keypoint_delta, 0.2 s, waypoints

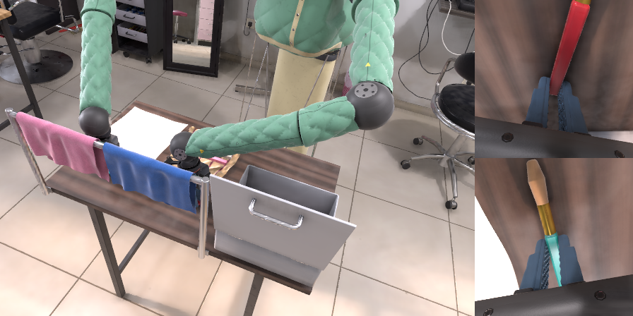R -351 864 794, 0 100 0, -35 0 -94, 13. L -44 877 700, 20 97 -17, 66 0 75, 12. Camera 1653, 7 69 72, 100 -10 0

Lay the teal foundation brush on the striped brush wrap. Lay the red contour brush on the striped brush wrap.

R505461509499500496502500504 L501489500496500497502500504
